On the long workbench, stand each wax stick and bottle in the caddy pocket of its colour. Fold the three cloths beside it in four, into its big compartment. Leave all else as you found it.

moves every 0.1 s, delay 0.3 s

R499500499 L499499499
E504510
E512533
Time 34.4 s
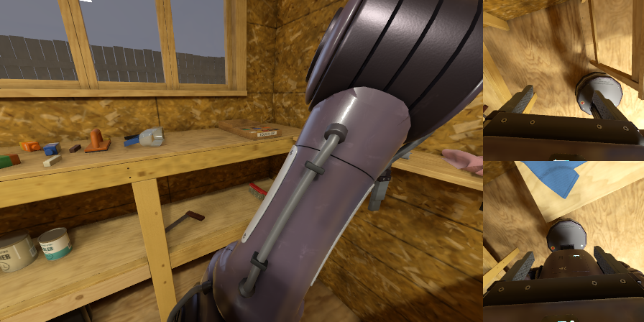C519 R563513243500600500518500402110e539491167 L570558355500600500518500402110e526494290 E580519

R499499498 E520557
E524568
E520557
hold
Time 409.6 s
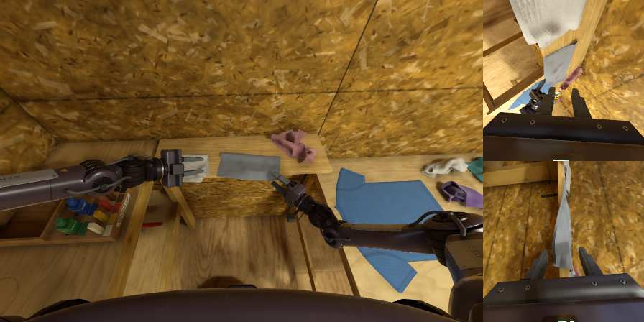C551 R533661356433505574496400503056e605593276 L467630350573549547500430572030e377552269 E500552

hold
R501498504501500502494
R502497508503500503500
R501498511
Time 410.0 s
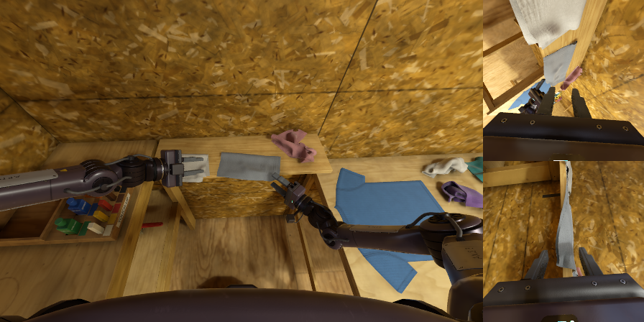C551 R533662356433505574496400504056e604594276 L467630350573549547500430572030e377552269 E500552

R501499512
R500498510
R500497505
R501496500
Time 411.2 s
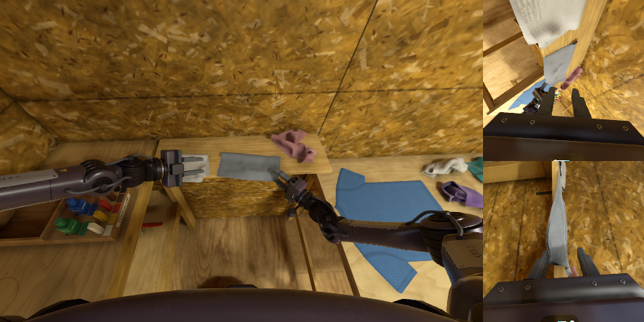C551 R534658360433501574499400501050e604594276 L467630350573549547500430572030e377552269 E500552

R501492494
R501492495
R501493495
R501494496
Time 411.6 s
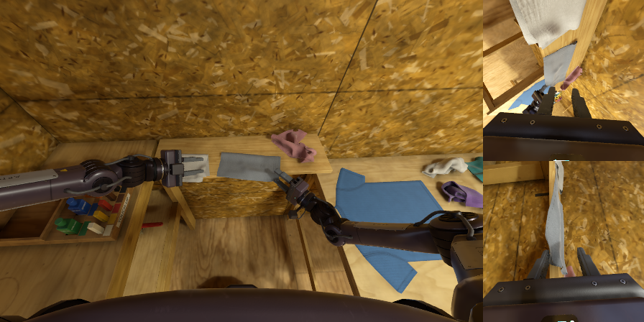C551 R534655358433502574499400501050e607591275 L467630350573549547500430572030e377552269 E500552

R500495497e500496504
R500496498
R500498499
hold
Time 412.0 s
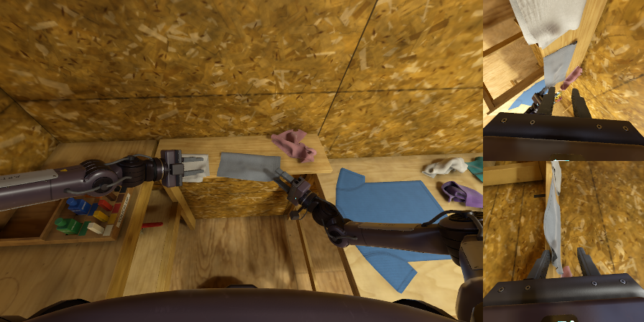C551 R535653356433502574499400501050e609589274 L467630350573549547500430572030e377552269 E500552

hold
R500499500500500500490
R499499500500500500480
R499501500
R499503499500500500470
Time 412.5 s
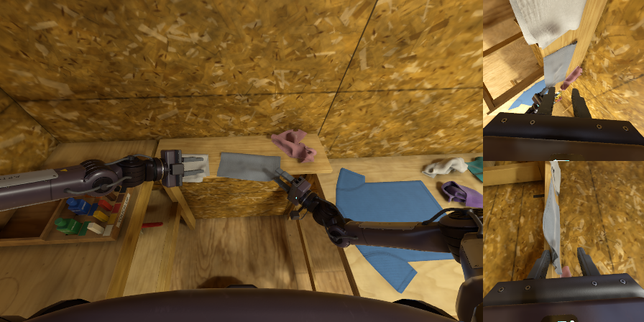C551 R535652356433502574499400501050e609588275 L467630350573549547500430572030e377552269 E500552

R500504499
R500504499500500500470
R500504499
R501505499
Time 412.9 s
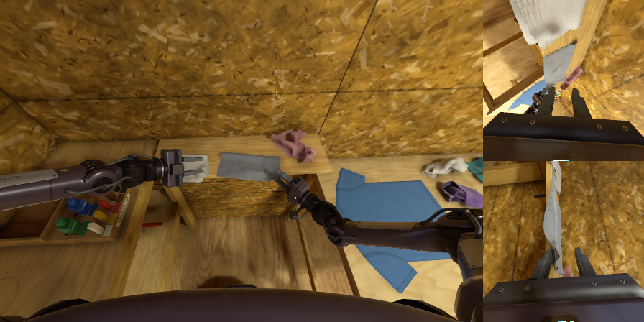C551 R534653356433502574499400501035e609589275 L467630350573549547500430572030e377552269 E500552

R501505499
R500504499
hold
R500500499
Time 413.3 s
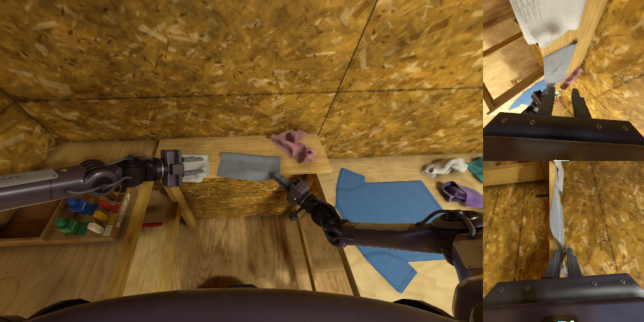C551 R534656356433502574499400501012e607591275 L467630350573549547500430572030e377552269 E500552

R501501499
R501502498500500500494
R500500498500500500494
R500499499500500500494
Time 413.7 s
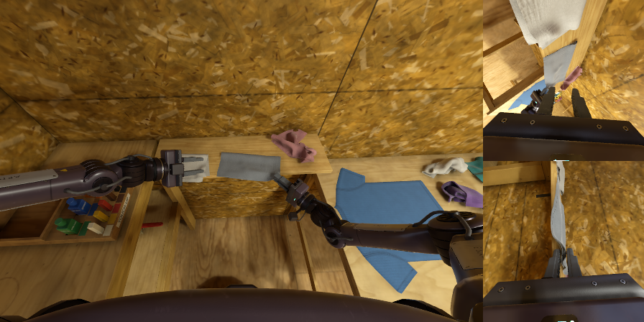C551 R534657356433502574499400501012e607592275 L467630350573549547500430572030e377552269 E500552

hold
hold
hold
hold
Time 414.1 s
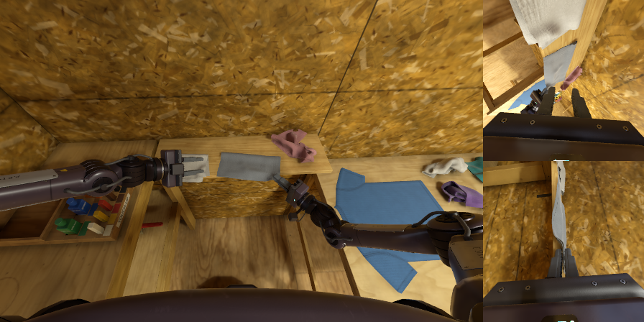C551 R534657356433502574499400501003e606592275 L467630350573549547500430572030e377552269 E500552

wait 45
R500499499500500499500
R499498499500500496500
R498496500500500493500
R498494500499500491500
R497493500499500487500
R496492500499500484500
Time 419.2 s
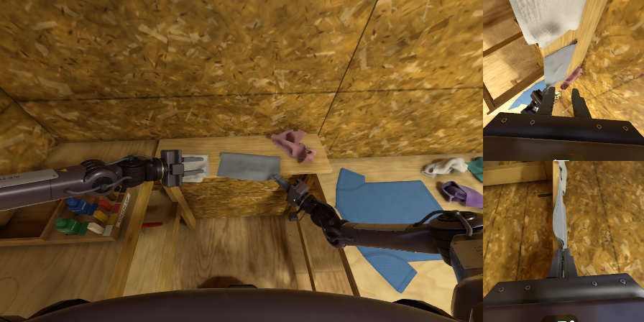C551 R534657356433504574496400502003e607591276 L467630350573549547500430572030e377552269 E500552

R496491501498500483500
R496491501498499483500
R497491501498499483500e506476506
R497491500498500483500e504477507
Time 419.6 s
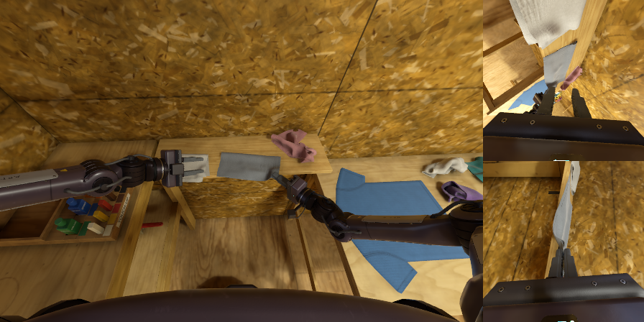C551 R533654357435517574477403503003e612582277 L467630350573549547500430572030e377552269 E500552

R497490501499500483500
R496490501498500483500
R496490500498500483500
R496489500498500483500
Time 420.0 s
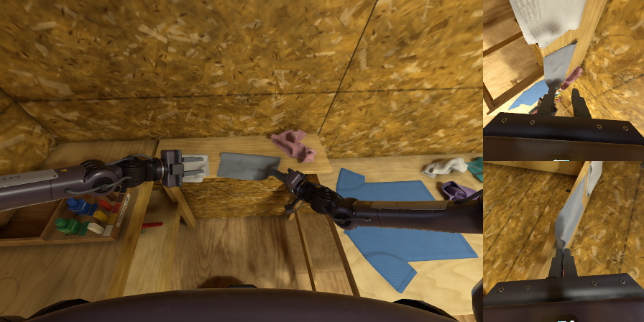C551 R531651358442536573452412506003e616571279 L467630350573549547500430572030e377552269 E500552

R494488500498500483500
R493486501498500483500
R492485501498500483500
R491484500498500483500
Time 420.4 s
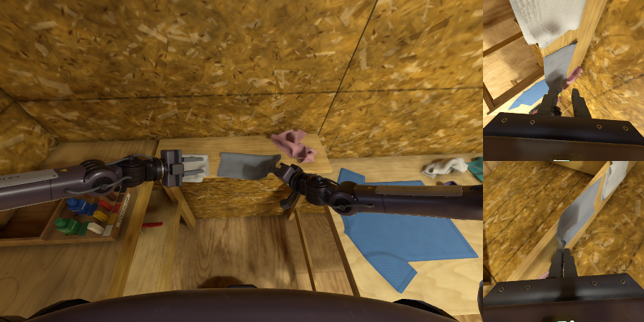C551 R529646358454552572431428508003e616564281 L467630350573549547500430572030e377552269 E500552

R491484500498500482500
R492484500499500482500e477485525
R492483500499500483500
R492482500498500483500
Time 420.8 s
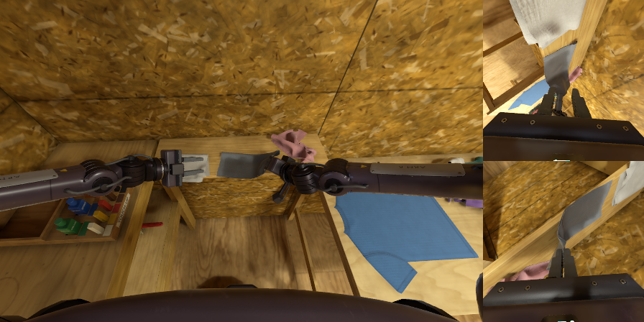C551 R526640359469564570415449510003e612557287 L467630350573549547500430572030e377552269 E500552

R492481500498499484500
R493479499499498485500
R494475498499495488500
R494470498499492490500
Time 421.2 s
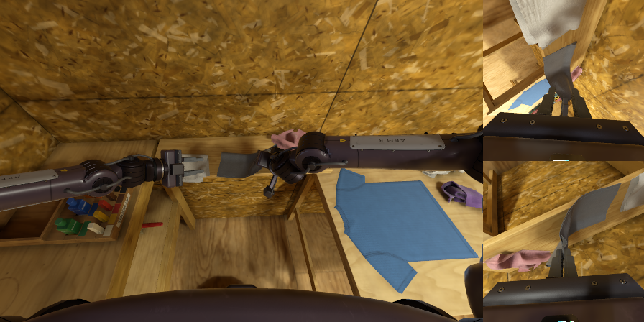C551 R522633360487571569404473510003e602552297 L467630350573549547500430572030e377552269 E500552

R494466497500490493500
R494463496500488496500
R494462496500487497500e509480492
R494463496500487497500e508481492
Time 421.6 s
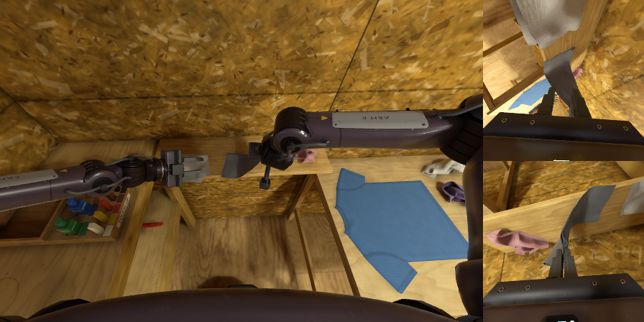C552 R519621360496574568400492502003e593546302 L467630350573549547500431572030e377552268 E500552

R494468497500488498500e508485492
R496474497500490498500
R498482498500494499500
R499490498500497500500
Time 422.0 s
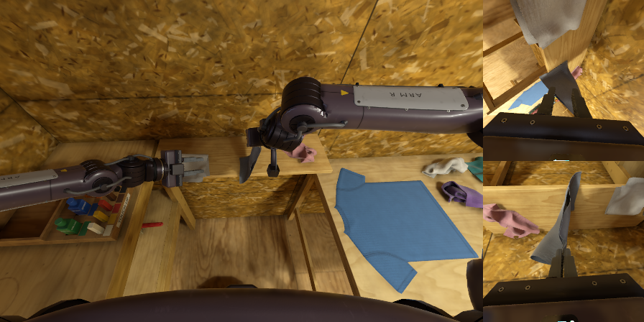C551 R515605359487574566402498483003e596537299 L467630350573549547500430572030e377552268 E500552

R500495499500498500500
hold
hold
hold
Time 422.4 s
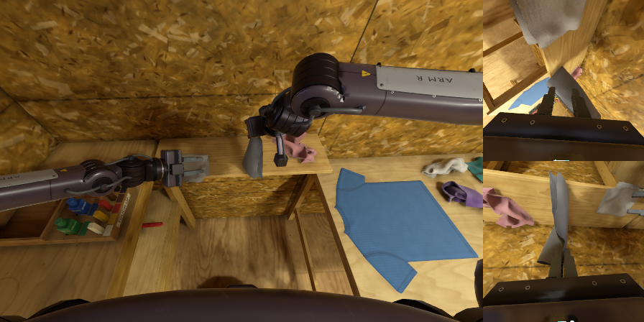C551 R514597358481574564404500473003e598534297 L467630350573549547500430572030e377552269 E500552

hold
hold
R502500498
hold
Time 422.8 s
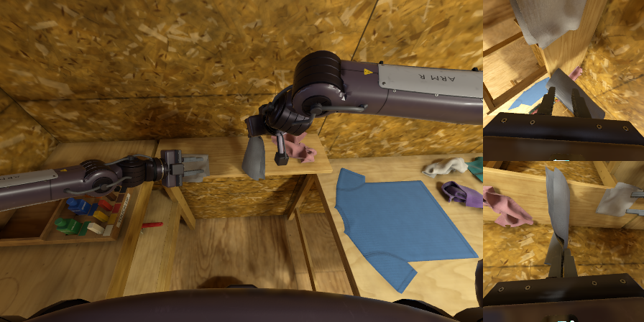C552 R513596358481574564404500472003e598533297 L467630350573549547500430572030e377552268 E500552

R501499498
R501499498
hold
hold
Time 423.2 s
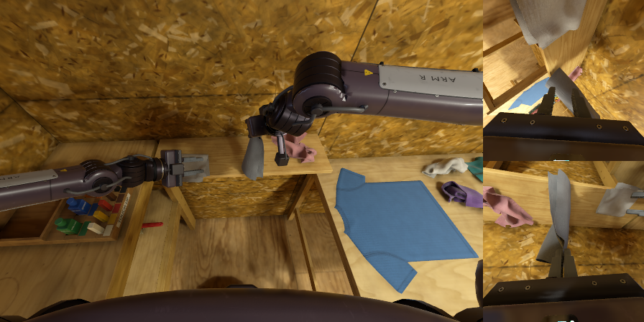C551 R514597358481574564404500472003e599534297 L467630350573549547500430572030e377552268 E500552

hold
hold
hold
hold
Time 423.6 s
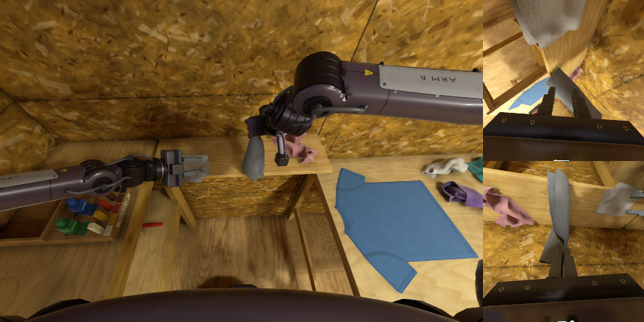C551 R514596358481574564404500472003e599534297 L467630350573549547500430572030e377552268 E500552

hold
hold
hold
hold
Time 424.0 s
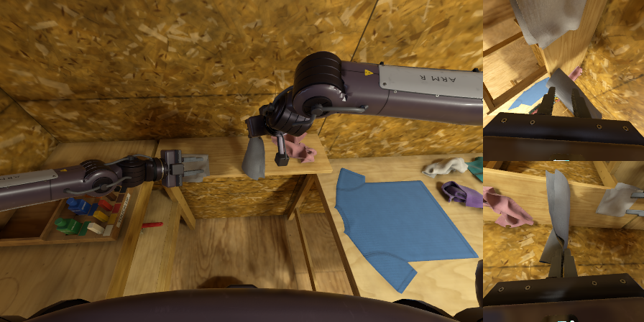C551 R514596358481574564404500472003e599534297 L467630350573549547500430572030e377552268 E500552

hold
hold
hold
hold
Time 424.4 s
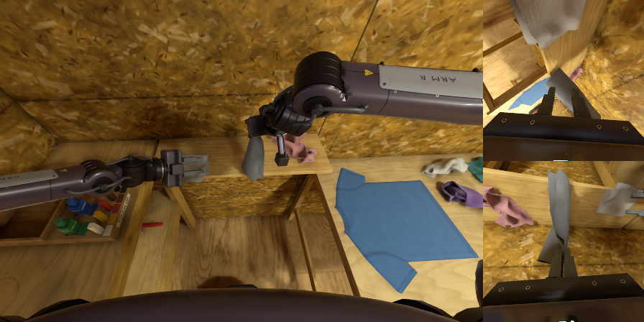C551 R514596358481574564404500472003e599534297 L467630350573549547500430572030e377552268 E500552

hold
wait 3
L501498498499500501515
R501498498500499500500
R501497498500497499500 L500496499499500500500
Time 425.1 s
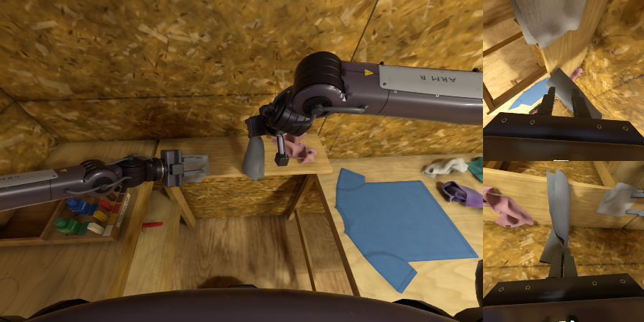C551 R514596358481574564404500472003e599534297 L467630350573549547500430572030e377552268 E500552

R501497498500495499500 L500495499498500500500
R501496497500494499500 L501492499497500500500
R501496497500492499500 L501490499496501500500
R501495497499491499500 L501489498496501500500
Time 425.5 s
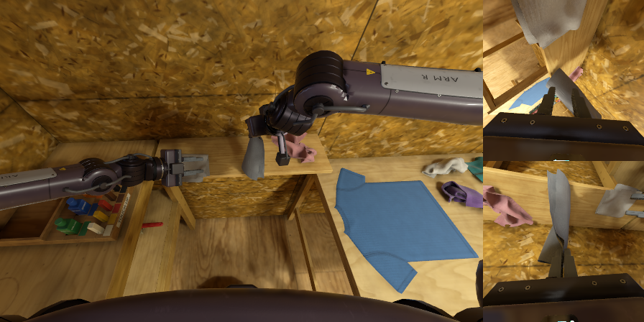C552 R514596358480575564405500470003e599533296 L467630350573550547500432573030e377551268 E500552

R501494496499489499500 L501488499495500500500
R502493496499487498500 L501486499494501500500
R502492496499486498500 L500484498493501500500
R501492496499485498500 L500482499492501500500
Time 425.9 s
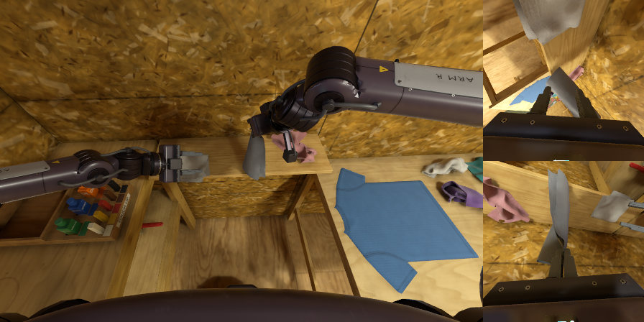C551 R513595357474576560409502459003e602534294 L467626350573552543501436577045e376550267 E500552

R501492495498483498500 L500481499492502500500
R502493494498483497500 L500480498491502500500
R502495494498483497500 L501477499490501500500
R501497495498482497500 L501475499489501500500
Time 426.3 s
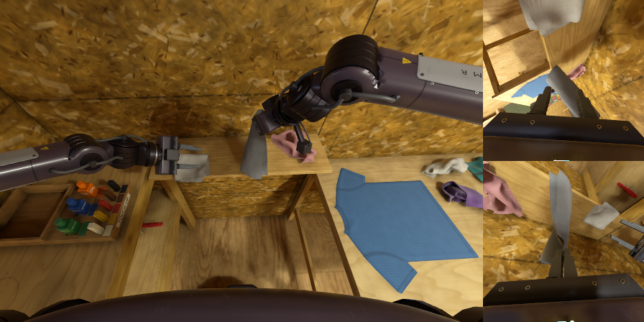C551 R514592356464577552420504440003e607534290 L467619350574556537501444583045e376547267 E500552

R501499495498482497500 L502474499489502500500
R502500494499482498500e498496500 L504474498489502500500
R503500494499482498500 L506474498489502500500
R503499494498482497500 L508475499489502500500
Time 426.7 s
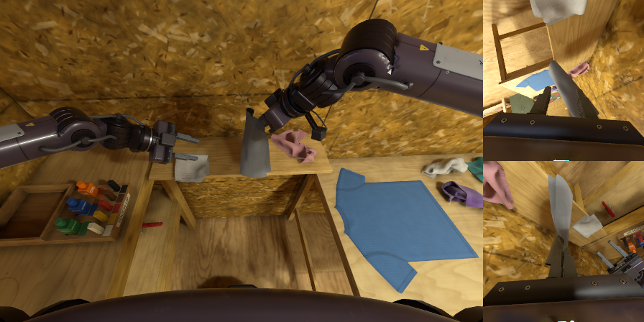C551 R514589354456581539439505421003e609534288 L467609350575561526503458591045e377543268 E500552

R503500493498482497500 L510476499490502500500e512485516
R502500494498483497500 L510478499491501500500
R503500494498483497500 L510480499491501500500
R503500494499484498500 L509482499492501500500
